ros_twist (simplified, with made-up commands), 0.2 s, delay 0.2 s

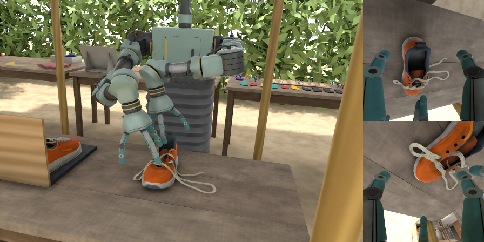R 590 -40 122, 0 29 -96, -16 94 29, 142, tips 0 -82 146, 71 41 147, -71 41 146. L 407 -2 130, 2 27 -96, -53 82 22, 142, tips 0 82 147, 71 -41 146, -71 -41 146. Base. Camera 1448 172 535, -94 -11 -32, -13 99 5

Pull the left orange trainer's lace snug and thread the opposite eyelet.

right_twist: {linear: {x: -0.009, y: 0.008, z: -0.086}, angular: {x: 0.00, y: 0.00, z: 0.00}}
right_gripper: {position: 0.142}
right_thumb: {thumb_x: 0.000, thumb_y: 0.000, thumb_z: 0.000}
right_index: {index_x: 0.000, index_y: 0.000, index_z: 0.000}
right_middle: {middle_x: 0.000, middle_y: 0.000, middle_z: 0.000}
left_twist: {linear: {x: 0.003, y: 0.008, z: -0.087}, angular: {x: 0.02, y: 0.02, z: -0.01}}
left_gripper: {position: 0.142}
left_thumb: {thumb_x: 0.000, thumb_y: 0.000, thumb_z: 0.000}
left_index: {index_x: 0.000, index_y: 0.000, index_z: 0.000}
left_middle: {middle_x: 0.000, middle_y: 0.000, middle_z: 0.000}
cmd_vel: {linear: {x: 0.000, y: 0.000}, angular: {z: 0.00}}
